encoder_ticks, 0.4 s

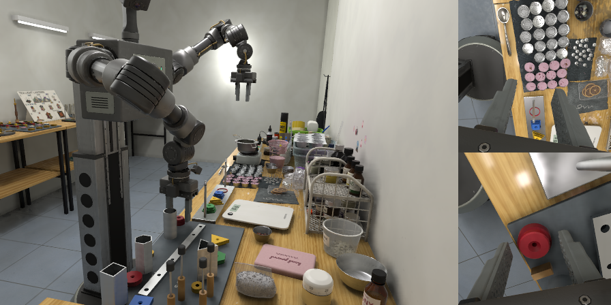R joints 85 34 -124 120 -60 -21 -95, 382 -246 36, 0 0 -100, 100 -6 0, 53. L joints 146 49 -131 129 -73 29 -118, 399 350 371, 0 0 -100, 98 -18 0, 40. Torso joints 759. Base. Camera 802 -1037 461, -31 92 -24, 95 32 4
3015,2429,640,3416,1370,1807,972,53,3704,2606,563,3517,1221,2378,701,40,759,0,0,2048

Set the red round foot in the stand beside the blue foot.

3003,2430,638,3406,1379,1798,960,53,3704,2606,563,3517,1221,2378,701,40,759,0,0,2048
